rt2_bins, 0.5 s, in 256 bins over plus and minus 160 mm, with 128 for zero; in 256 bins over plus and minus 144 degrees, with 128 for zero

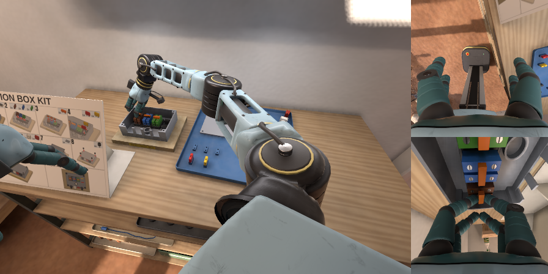R 658 -442 88, 43 24 -87, -36 93 8, 7, tips 18 -9 130, 19 14 132, -19 7 130, -19 -8 131. L 408 -53 266, 0 0 -100, 0 -100 0, 112, tips 19 66 131, 19 -66 131, -19 -66 131, -19 66 131. Base. Head -59 45. Camera 96 -72 543, 36 -60 -71, -86 -51 0

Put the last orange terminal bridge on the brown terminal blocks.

0 127 128 131 128 128 128 203 129 119 128 128 130 127 128 134 129 128 123 128 128 128 128 128 128 128 0 128 128 128 128 128 128 128 128 128 128 128 128 128 128 128 128 128
